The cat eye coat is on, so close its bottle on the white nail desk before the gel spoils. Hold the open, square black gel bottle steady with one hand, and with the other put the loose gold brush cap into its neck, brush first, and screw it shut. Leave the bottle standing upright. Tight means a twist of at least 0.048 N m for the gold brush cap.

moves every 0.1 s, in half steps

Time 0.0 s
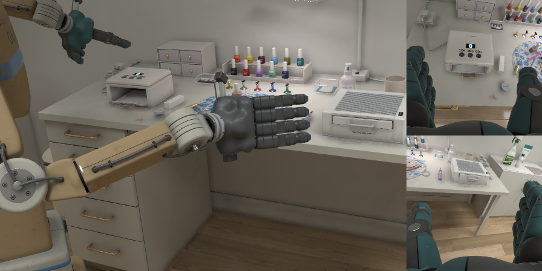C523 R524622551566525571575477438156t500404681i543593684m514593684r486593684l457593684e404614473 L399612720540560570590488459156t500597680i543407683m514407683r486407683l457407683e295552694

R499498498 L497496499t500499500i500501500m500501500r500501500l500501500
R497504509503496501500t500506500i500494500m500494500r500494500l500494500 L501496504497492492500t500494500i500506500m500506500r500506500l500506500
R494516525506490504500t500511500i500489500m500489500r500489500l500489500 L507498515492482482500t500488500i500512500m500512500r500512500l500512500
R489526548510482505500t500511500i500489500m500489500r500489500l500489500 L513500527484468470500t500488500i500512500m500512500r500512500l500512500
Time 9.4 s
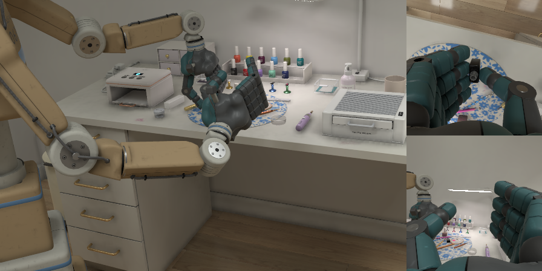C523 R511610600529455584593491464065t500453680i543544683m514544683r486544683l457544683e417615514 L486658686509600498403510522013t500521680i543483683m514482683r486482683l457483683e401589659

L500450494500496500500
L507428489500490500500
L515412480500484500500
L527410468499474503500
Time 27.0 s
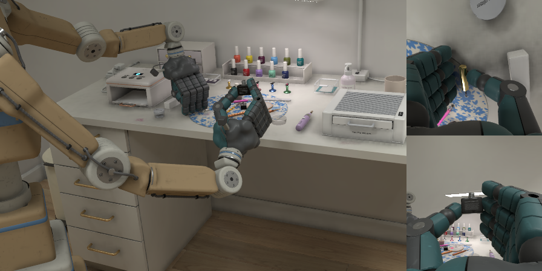C523 R516627612528440575593496463031t500466680i543523684m514523684r486523684l457523684e429632527 L466675726511598486438518577022t500500673i543452684m514452684r486452684l457452684e394598683

L497504492496496495500t500500499
L499506490496496495500t500501500
L499506490497496497500t500501502
L499504490t500500502
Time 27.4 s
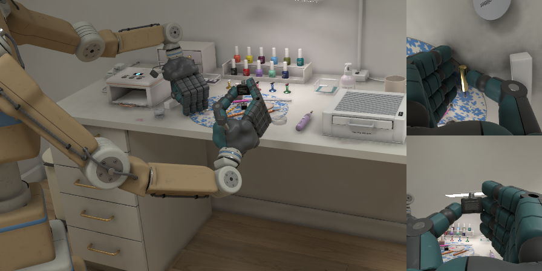C523 R516627612528440575593496463031t500466680i543523684m514523684r486523684l457523684e430632527 L466675726514598483436522574021t500499671i543452684m514452684r486452684l457452684e394598683

Lt500498502
hold
hold
Lt500503503
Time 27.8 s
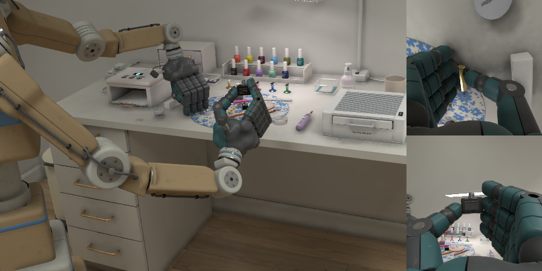C523 R516627612528440575593496463031t500466680i543523684m514523684r486523684l457523684e430631527 L466675726515598483436522574018t500496671i543452684m514452684r486452684l457452684e394598683

Lt500506505i500499500m500499500r500499500l500499500
Lt500510506
Lt500511506
R497496497
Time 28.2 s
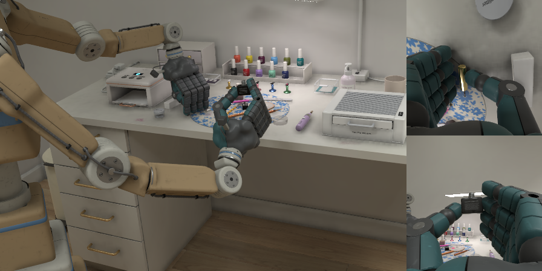C523 R516627612528440575593496462031t500466680i543523684m514523684r486523684l457523684e430631527 L467675726515597483436522574020t500497672i543452684m514452684r486452684l457452684e394598683

Lt500510505i500505500m500505500r500505500l500505500
Li500503501m500503501r500503501l500503501
Lt500510504
L494508494i500503501m500503501r500503501l500503501
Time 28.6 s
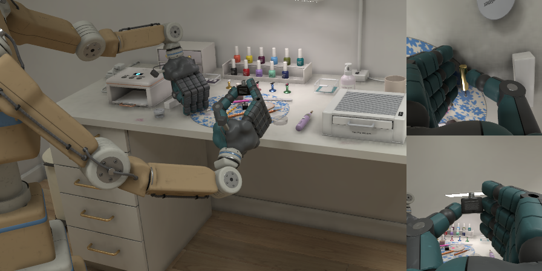C523 R516627612528440575593496462031t500466680i543523684m514523684r486523684l457523684e430631527 L467675725515597483437523574019t500499673i543454684m514454684r486454684l457454684e394597683

Li500503501m500503501r500503501l500503501
Lt500510505i500503501m500503501r500503501l500503501
Lt500509505i500503501m500503501r500503501l500503501
Lt500508505i500503501m500503501r500503501l500503501
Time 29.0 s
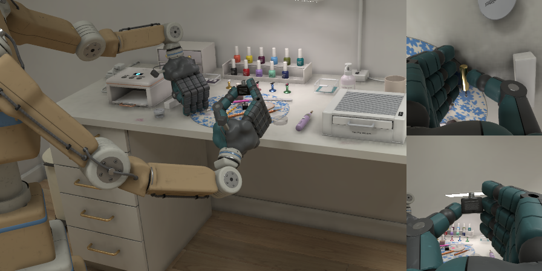C523 R516627612528440575593496463031t500466680i543523684m514523684r486523684l457523684e430631527 L467675725515597483437523574017t500500673i543457685m514457685r486457685l457457685e394597683

Lt500507504i500503501m500503501r500503501l500503501
Lt500506504i500503501m500503501r500503501l500503501
Lt500505504i500503501m500503501r500503501l500503501
Lt500503503i500503501m500503501r500503501l500503501
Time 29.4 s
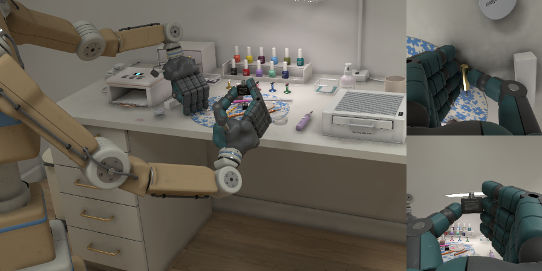C523 R516627612528440575593496463031t500466680i543523684m514523684r486523684l457523684e430631527 L467675725515597482437523574017t500501673i543459686m514459686r486459686l457459686e394597683

Lt500502503i500504501m500504501r500504501l500504501
Lt500501502
Li500504500m500504500r500504500l500504500
Lt500500501
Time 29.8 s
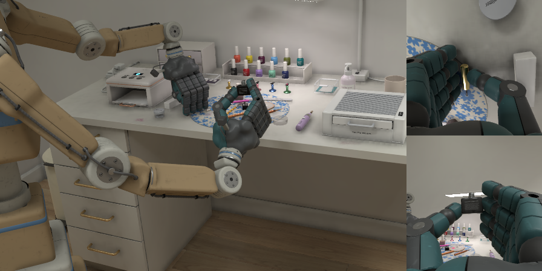C523 R516627612528440575593496463031t500466680i543523684m514523684r486523684l457523684e430631527 L467674725516597482437524574015t500501674i543460687m514460687r486460687l457460687e394597683

Lt500500499
hold
Lt500500498
Lt500499498
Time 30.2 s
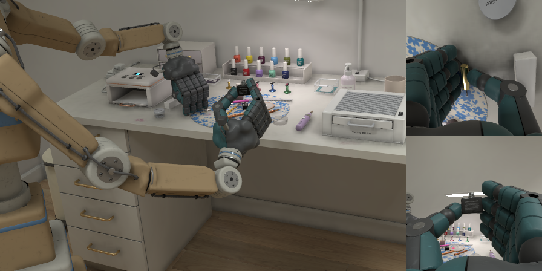C523 R516627612528440575593496463031t500466680i543523684m514523684r486523684l457523684e430631527 L467674725516597481437524574015t500501674i543460687m514460687r486460687l457460687e394597683

Lt500499497
Lt500498498
Lt500497498
Lt500497499
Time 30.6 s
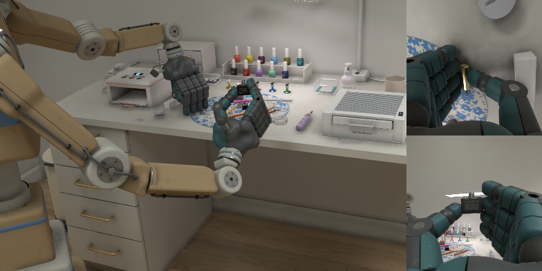C523 R516627612528440575593496463031t500466680i543523684m514523684r486523684l457523684e430631527 L467674725516597481437525574015t500501672i543460687m514460687r486460687l457460687e394597683

Lt500496500
hold
Lt500500501
Lt500500501
